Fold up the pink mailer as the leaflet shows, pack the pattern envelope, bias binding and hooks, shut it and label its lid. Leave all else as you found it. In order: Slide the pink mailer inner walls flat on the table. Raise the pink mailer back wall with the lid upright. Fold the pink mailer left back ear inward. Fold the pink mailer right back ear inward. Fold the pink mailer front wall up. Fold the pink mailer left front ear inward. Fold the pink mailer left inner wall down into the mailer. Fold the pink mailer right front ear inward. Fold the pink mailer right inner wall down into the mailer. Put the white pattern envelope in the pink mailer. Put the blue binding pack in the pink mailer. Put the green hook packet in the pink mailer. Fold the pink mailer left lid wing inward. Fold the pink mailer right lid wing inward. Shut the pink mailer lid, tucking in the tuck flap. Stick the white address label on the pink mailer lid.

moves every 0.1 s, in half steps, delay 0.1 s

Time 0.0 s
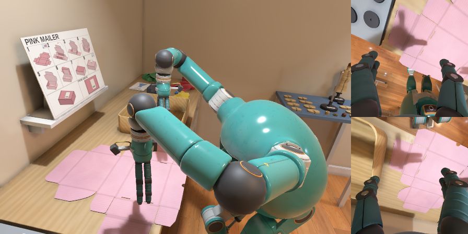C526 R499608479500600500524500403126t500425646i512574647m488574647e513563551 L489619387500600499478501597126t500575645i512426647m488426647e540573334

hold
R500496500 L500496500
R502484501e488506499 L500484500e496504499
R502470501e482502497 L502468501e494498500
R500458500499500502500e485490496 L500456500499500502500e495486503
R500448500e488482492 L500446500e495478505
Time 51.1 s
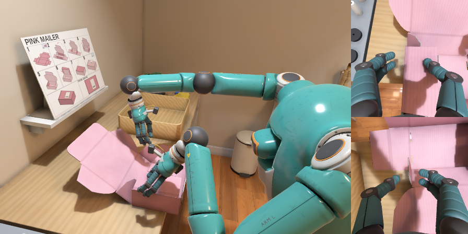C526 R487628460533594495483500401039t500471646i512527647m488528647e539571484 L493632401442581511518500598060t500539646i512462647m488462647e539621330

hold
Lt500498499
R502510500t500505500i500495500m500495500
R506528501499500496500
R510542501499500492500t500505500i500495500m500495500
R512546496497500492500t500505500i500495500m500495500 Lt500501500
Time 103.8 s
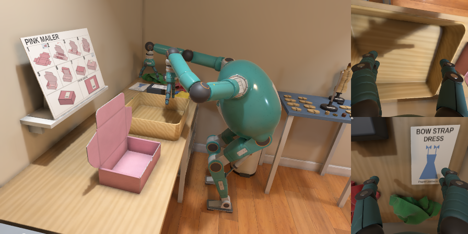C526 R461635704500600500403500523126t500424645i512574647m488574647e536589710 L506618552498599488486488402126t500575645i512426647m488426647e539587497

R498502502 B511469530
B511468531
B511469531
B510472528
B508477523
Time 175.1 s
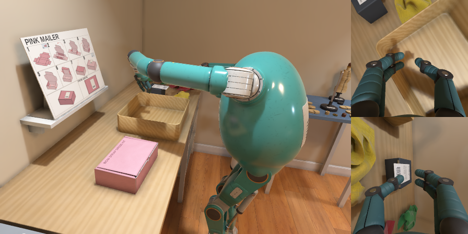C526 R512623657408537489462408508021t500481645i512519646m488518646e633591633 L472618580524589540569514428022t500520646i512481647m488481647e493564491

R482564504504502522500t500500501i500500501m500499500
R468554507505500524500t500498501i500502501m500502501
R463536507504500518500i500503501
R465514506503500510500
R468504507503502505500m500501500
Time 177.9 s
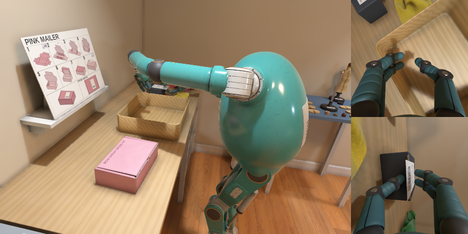C526 R497639660402517492483402504020t500481645i512518646m488518647e612614619 L472618580524589540569514428022t500520646i512481647m488481647e493564491

Re487522478
Re485518478
Re486516480
hold
hold
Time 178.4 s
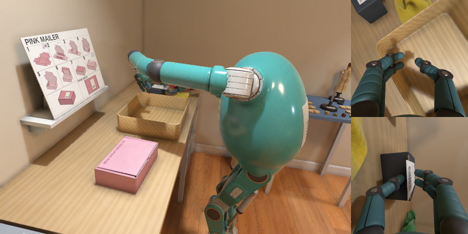C526 R497639661402516492483401504020t500481645i512518646m488518647e608619614 L472618580524589540569514428022t500520646i512481647m488481647e493564491

hold
R506500499500502500500
R513498498498504501500t500504500i500496500m500496500
R512500496m500495500
R504500500500502500500t500504500i500496500m500495500
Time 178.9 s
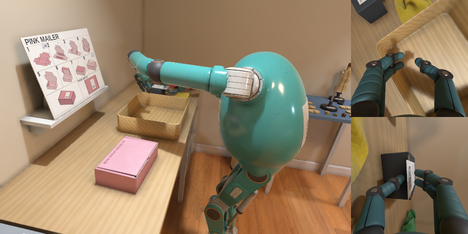C526 R499639660402516493483402504018t500482645i512518646m488517647e610621613 L472618580524589540569514428022t500520646i512481647m488481647e493564491

Rt500504500i500495500m500495500
Rt500504500m500495500
Rt500504500i500495500m500495500
Rt500504500i500495500m500495500
Rt500504500i500495500m500495500
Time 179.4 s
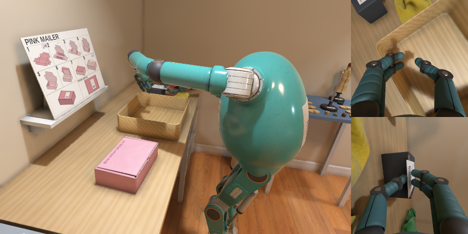C526 R499639660402516494483402505005t500488645i512511646m488510647e611621613 L472618580524589540569514428022t500520646i512481647m488481647e493564491

Rt500504500i500495500m500496500
Ri500498500m500499499
Rt500503498i500498499m500496498
Rt500507496i500495497m500493496
Rt500509495i500493496m500490496
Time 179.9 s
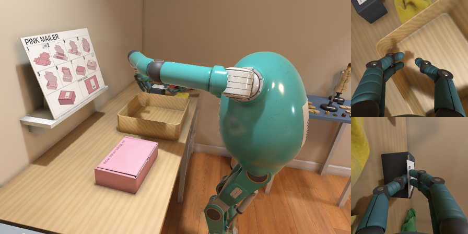C526 R499639660402516494483401504000t500492646i512507647m488507647e611621613 L472618580524589540569514428022t500520646i512481647m488481647e493564491

Rm500491496e509494509
R502500499t500509496e516486519
Re518480522
Re516478523
Re515478522
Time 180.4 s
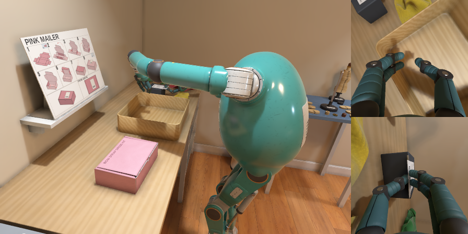C526 R499639660402516494484401504000t500493644i512506646m488506646e613618616 L472618580524589540569514428022t500520646i512481647m488481647e493564491

R506494499
R513476496502500504500
R523460493501500506500 L500496500
R525448497 L501486497
R521446496e539478521 L500478496
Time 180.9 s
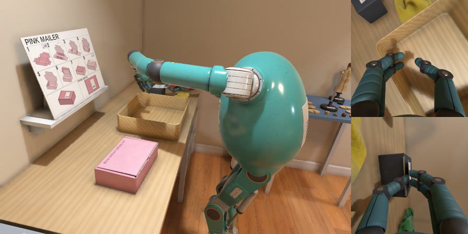C526 R502634660401514494485401504000t500493645i512506646m488506646e619616620 L472618580524589540569514428022t500520646i512481647m488481647e493564491

R518450496e538472522 L498476496
R515452477500502500500e545474518 L498476496
R508446436501506502500e557464521 L498474496
R501452399501508502500e562434534 L500482496
R498458387501508502500 L499490498502498499500
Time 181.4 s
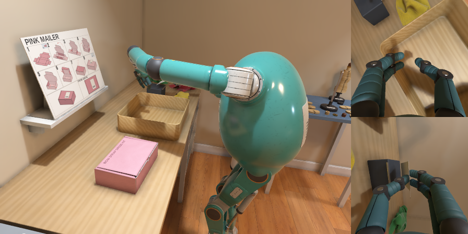C526 R506620653401514496486401504000t500493645i512506646m488506646e632608625 L472612579524589540569514428022t500520646i512481647m488481647e492561489

R496464393501506502500e508376552
R495472395499508503500e478388542 L500502500500500500500
R493482396498510501500e461426526 L500500500
R491498388499510498500e450474511
R485500380502510499500e438512502
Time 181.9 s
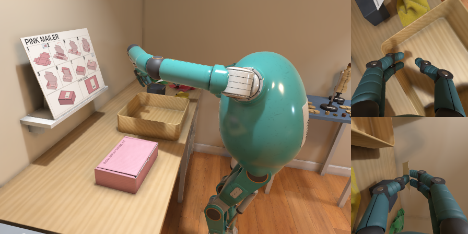C526 R505612624401513504488401506000t500493645i512506646m488506646e632582636 L472611579524588540569514429022t500520646i512481647m488481647e491561489

R482504373500510500500
R478506370500510500500
R478504370500510500500
R479506372500510500500
R480506374500512500500
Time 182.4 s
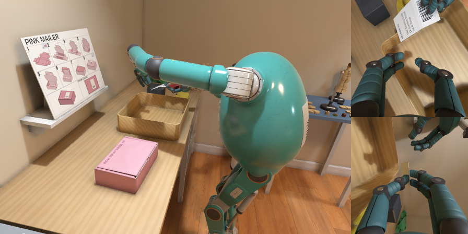C526 R500613590402513514487401507000t500493645i512506646m488506646e612593632 L471611579524588540569514429022t500520646i512481647m488481647e491561489

R481506371500512500500e405592411
R486504400500508500500e431572420
R494502452500504500500
hold
hold
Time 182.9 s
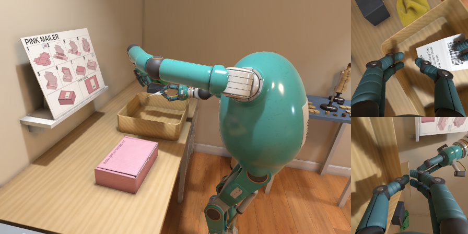C526 R496614564403514521487401507000t500493645i512506646m488506646e592611615 L471611579524588540569514429022t500520646i512481647m488481647e491561489

hold
B500501501
B498504502
B496508504
B495512506
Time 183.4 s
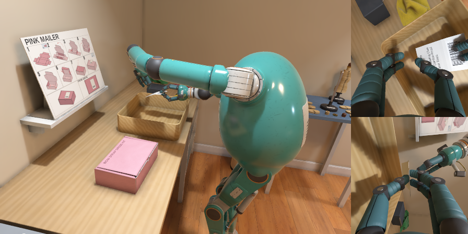C526 R496614563403514521488401507000t500493645i512506646m488506646e592611615 L471611578524588540569514429022t500520646i512481647m488481647e491560488

B493516508
B492520509
R499500498 B490523511
B488526513
B487529515
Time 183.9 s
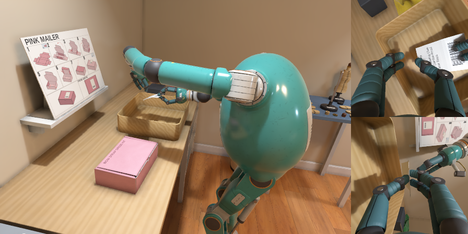C526 R493614550403514518487401507000t500493645i512506646m488506646e587611604 L468611564522588541571514431022t500520646i512481647m488481647e491560474

B486532516
B485534517
B484535517
B483536518
B483538519
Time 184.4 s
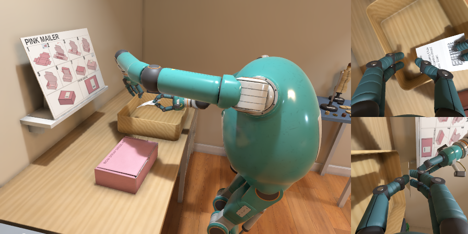C526 R489614524402514512487401506000t500493645i512506646m488506646e580611584 L463611537520588542575514436022t500520646i512481647m488481647e491561449

B483539520
B483539519
B483538519
B483537519
B483536518
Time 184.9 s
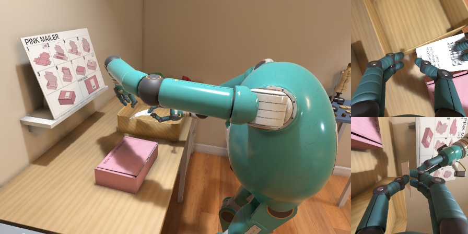C526 R486614493401514505487401505000t500493645i512506646m488506646e572611560 L459611504517588544580514441022t500520646i512481647m488481647e494561418

B484535517
B486533516
B487530515
B488527514
B489524512
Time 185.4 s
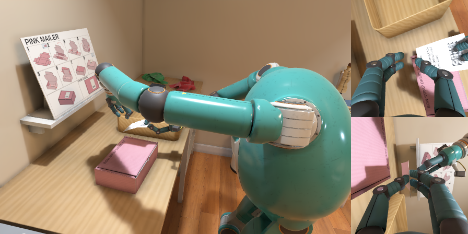C526 R486614466401514499486401504000t500493645i512506646m488506646e567611538 L458611475514588545583514446022t500520646i512481647m488481647e498561392

B491521511
B492517509
B494514507
B496510504
B498505502
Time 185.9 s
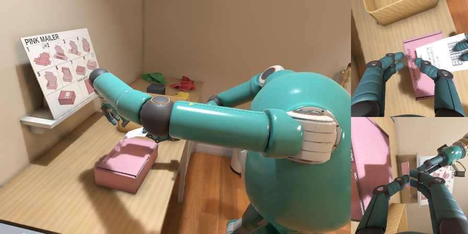C526 R486614450401514495486401504000t500493645i512506646m488506646e565611525 L458611458512588545585514450022t500520646i512481647m488481647e501561376

hold
hold
hold
hold
hold
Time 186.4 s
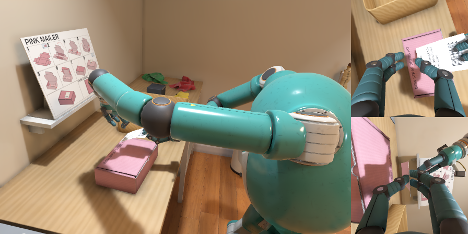C526 R486614449401514495486401504000t500493645i512506646m488506646e565611523 L458611457512588545585514450022t500520646i512481647m488481647e502561375

hold
hold
R492518502 L508514500494488489500
R484536501 L516530499490476478500
R480544504 L518538499486470472500
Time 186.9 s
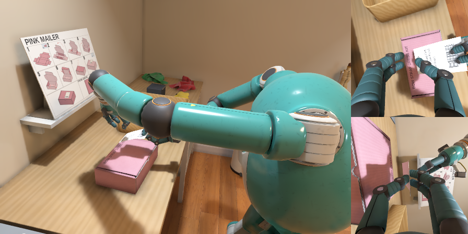C526 R486615448401514495486401504000t500493645i512506646m488506646e565611523 L459611456513589544587511452022t500520646i512481647m488481647e502561375

R480542504 L518538499486470470500
R482542503498500492500 L520538498486470472500
R486540503495500485500 L520542498487472474500
R490530502493500477500 L514552497490478480500
R494522501493500473500 L508564498493484487500
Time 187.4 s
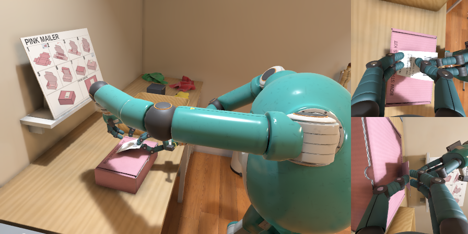C526 R481628449402521495479402506000t500493645i512506646m488506646e566613522 L465623456526589538596481480022t500520646i512481647m488481647e503566381

R498512500494500481500 L504560499497490494500
L500546500500496500500
L500534500
L502530500500500502500m500499500
L502528500m500495502
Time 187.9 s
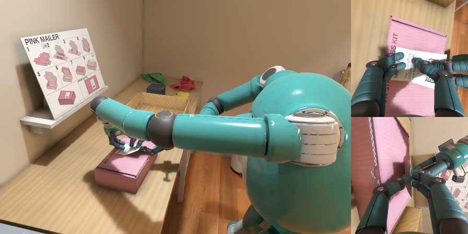C526 R480630449405531494468406509000t500493645i512507646m488505646e565611522 L465634456526588539596477487018t500519645i512481647m488487644e505573383

Lt500501500m500492503
Ri500491497m500494498 Lm500489505
Lm500487505
Lm500486506
Lm500484507
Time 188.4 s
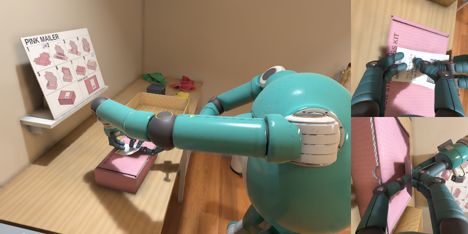C526 R481631449405532494468406509000t500493645i512507647m488505646e565612522 L465635456525588539597478487018t500520645i512481647m488488642e505573383

R496496501 Lm500483507
R496494501 Lt500502501m500481508
Lm500480508
Lm500478508
Lm500476508
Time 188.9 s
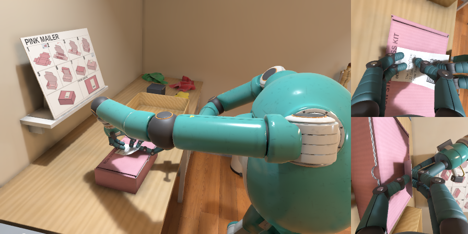C526 R480630449405531494468406509000t500493645i512507647m488505646e564611522 L465635456525589539597478487018t500519645i512481647m488488643e505573383

Lm500475509
Rt500505498i500495498m500497499 Lt500503501m500473509
R496494501t500499500i500500501m500499500 Lm500472508
R498492500t500498500i500502500m500501500 Lm500470508
R498492500t500497500i500503500m500503500 Lt500504501m500469507
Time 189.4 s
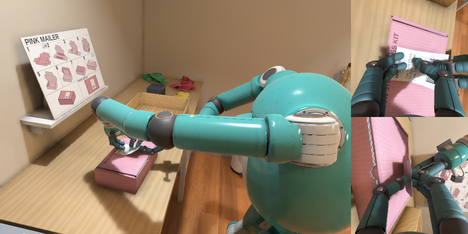C526 R480629449405531494468406509000t500491645i512508647m488505647e564611522 L465635456525589539597478487018t500519645i512481647m488488645e505573383

R498494498t500497499i500504499m500505499 Lm500467507
R498492498t500493499i500508500m500511500 Lm500466507
R504494497t500489499i500511500m500513500 Lm500465507
R509496496t500490499i500509500 Lm500464506
R515500495t500493499m500508501 Lt500501500m500463506
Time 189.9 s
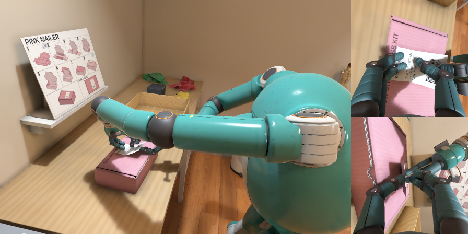C526 R481628449405531494468406509021t500478646i512517647m488515646e564611522 L465635456525589539597478487021t500522646i512481647m488487645e505573383

R519500494i500502500m500506501 Lm500462506
R525500491t500502499m500503501 Lt500499500
R529498490t500506498m500501500 Lt500498500m500460506
R527500491t500507498m500499500
R525502491t500509498 Lm500457506
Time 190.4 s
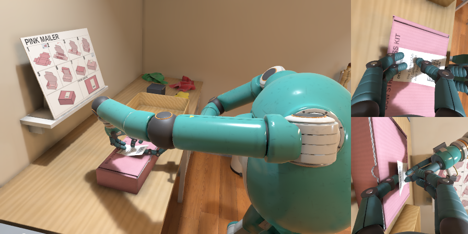C526 R484628449405530494469405509033t500470646i512520647m488521647e565612522 L466635456526589538596477487019t500521646i512481647m488488644e504573383

R524504489t500510498 Lm500456506
R524504489t500510497 Lm500455505
R521502492t500509497 Lm500454505
R513502495t500508497 Lm500454505
Rt500509497 Lm500453504
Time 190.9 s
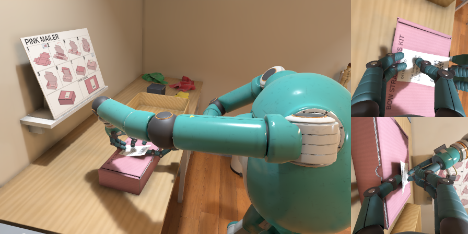C526 R488629448405530494469405509028t500475646i512520647m488520647e567614522 L466635456526588539596477487019t500521646i512481647m488487644e505573383

hold
Lm500452504
Rt500507497 L495524495
R509502496t500506497 Lm500453504
R513502495
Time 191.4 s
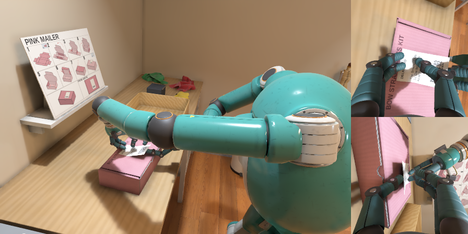C526 R488629447405530494469405509024t500479645i512520647m488520647e567614522 L466635456526588539596477487021t500521646i512481647m488485644e504573383

R513502493
R509502496t500502499 Lm500454503
Rt500497502 Lm500457503
Rt500496502 Lm500460503
Lm500462504
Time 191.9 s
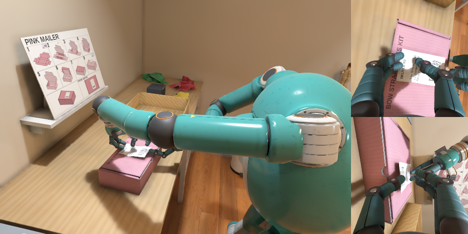C526 R491629446405531494469405509021t500481644i512520647m488520647e567614522 L466634456525588539597478487024t500521646i512481647m488479645e504573383

Rt500498501 Lm500463504
Lm500464504
R494506501 Lm500465504
Lm500466505
Lm500467505
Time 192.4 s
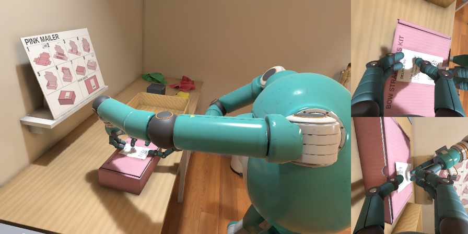C526 R490629447405531494468406509024t500479646i512520647m488520647e567614522 L466634456525589539597478487024t500521646i512481647m488479645e504573382

R496502501 Lm500468505
Lm500469506
Lm500470506
R501502504 Lm500470506
R509502506500500502500 Lm500471506
R518500519504500509500 L501518494
R522500539505500517500 L501498494
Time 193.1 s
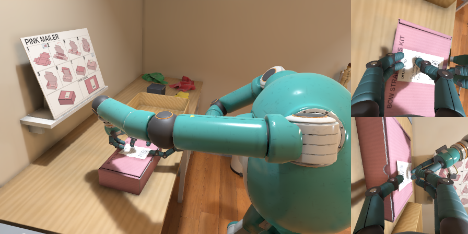C526 R492629447405530494470405509024t500479646i512520647m488520647e568615523 L466634456525589539597479487023t500521646i512481647m488481646e504573382

R526500558506500521500 L515486493500506502500m500472505e490484469
R525498577507500525500 L539478490503518507500m500477503e484480440
R525498589507498525500 L554480485509528517500m500493500e485484421
R527502597507498523500 L550488482516536528500m500517497
R523502599506500521500e568452558 L541494480519540533500m500524496
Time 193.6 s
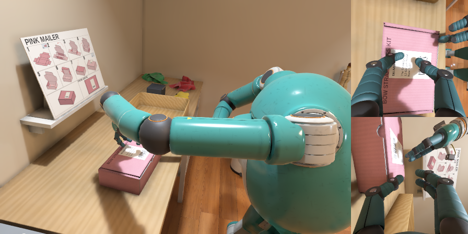C526 R499628466401510494490401503024t500479646i512520647m488520647e583611536 L474629454522589539595488472035t500521646i512481647m488456651e501569371

R517506599505502517500e558450548 L537500481517540535500m500521496
R511504575504500511500 L528512484514532528500
R505504536 L513530493507516513500
L504544499502504502500m500502499
L500534500
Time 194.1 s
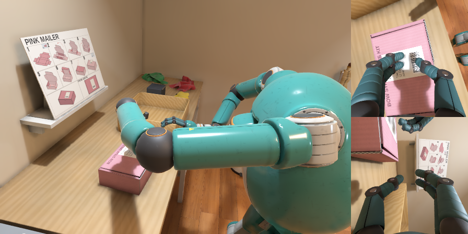C526 R502628484400499494501400499024t500479646i512520647m488520647e597600547 L480632451513588545585514449023t500521646i512481647m488480647e501570356

L500526500
L500524500
L500528500
hold
hold
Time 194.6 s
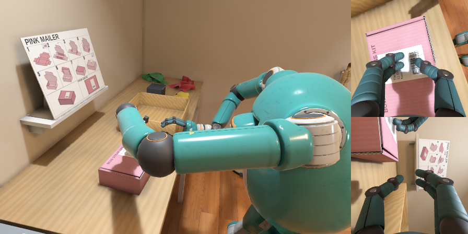C526 R502628484400498495502400499024t500479646i512520647m488520647e596601547 L481635451513588546585514449021t500519645i512481647m488481647e502573356

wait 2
Lt500502502
hold
R498500502 Lt500503502
hold
R498500502
hold
Lt500504503
R496498503t500496500i500504500m500504500 L498520498
R500486508t500490500i500511500m500510500 L498486488
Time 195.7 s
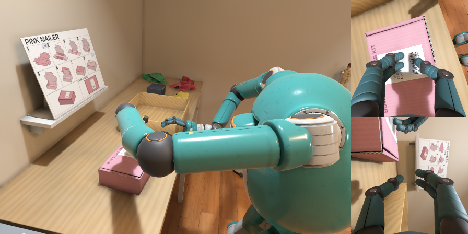C526 R502628484400499495501400499024t500479646i512520647m488520647e597601547 L481635451514588546585513449021t500519645i512481647m488481646e502573356

R501472514i500510500 L497450472t500509502i500496499m500496500
R503464516 L496432446t500516500i500489499m500489500
R507464515 L497440419t500510499i500489500m500489500e509460423
R505468515t500499500 L496454405t500505498e514466416
R503466516 L494456407t500500499e521470419
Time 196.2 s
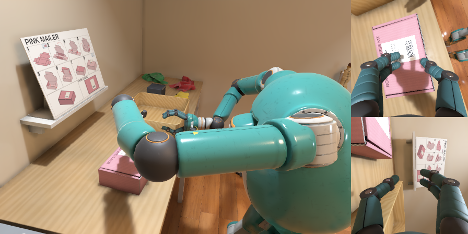C526 R503620488400499495501400499044t500469646i512530647m488530647e598594550 L480623437512588545585514449044t500533646i512472646m488472647e502566344

R503466518 L496456407e526474422
R505468517 L497458413e527474432
R504484509 L499478443
hold
L500504500
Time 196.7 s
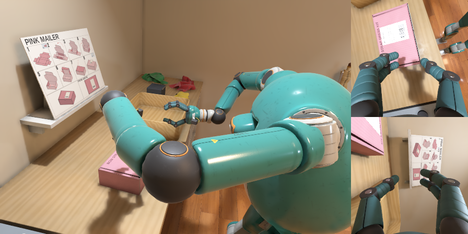C526 R504613491400499495501400499044t500469646i512530647m488530647e600586553 L479613417512588546585514449045t500532646i512470647m488469647e508559326

hold
hold
hold
R502502500
R504502499
hold
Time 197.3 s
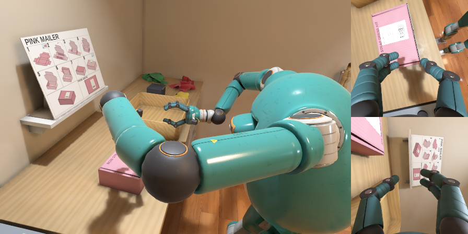C526 R504613491400499495501400499044t500469646i512530647m488530647e600587553 L479613417513588545585514449045t500532646i512470647m488469647e508559326

hold
R500502500
hold
hold
hold
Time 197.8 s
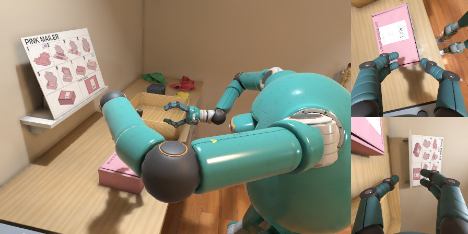C526 R505613491400499495501400499044t500469646i512530647m488530647e601587553 L479613417513588545585514449045t500532646i512470647m488469647e508559326

L500500500
hold
hold
hold
hold
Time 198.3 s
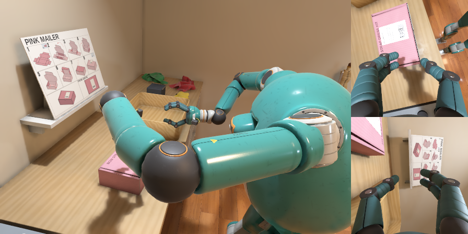C526 R505613491400499495501400499044t500469646i512530647m488530647e601587553 L479613417513588545585514449045t500532646i512470647m488469647e508559326

done
